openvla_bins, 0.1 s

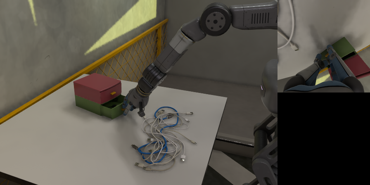R -38 70 1142, -41 58 71, -68 -71 19, 0, tips 0 21 112, 20 0 131, 0 25 131, -18 0 131. Camera 579, 0 -91 -42

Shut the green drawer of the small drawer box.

119 126 135 131 123 135 0 128 128 128 128 128 128 128 128 128 128 128 128
